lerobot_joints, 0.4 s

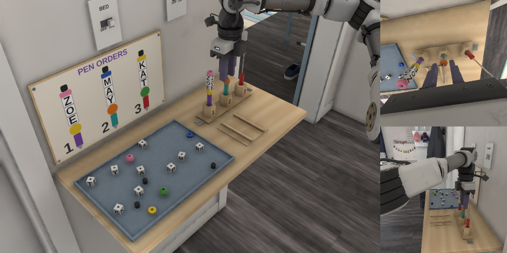R joints 61 102 -80 109 -75 95 -133, 698 -37 116, 0 0 -100, 5 -100 0, 29. Torso joints 558. Camera 170 684 670, 52 -56 -65, -73 -68 -1
{"j1.pos": 60.6, "j2.pos": 101.9, "j3.pos": -80.3, "j4.pos": 108.9, "j5.pos": -75.5, "j6.pos": 95.3, "j7.pos": -133.1, "grip.pos": 26, "t1.pos": 557.7}

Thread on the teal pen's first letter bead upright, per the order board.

{"j1.pos": 58.7, "j2.pos": 108.2, "j3.pos": -72.9, "j4.pos": 102.3, "j5.pos": -68.0, "j6.pos": 102.1, "j7.pos": -133.8, "grip.pos": 26, "t1.pos": 557.6}
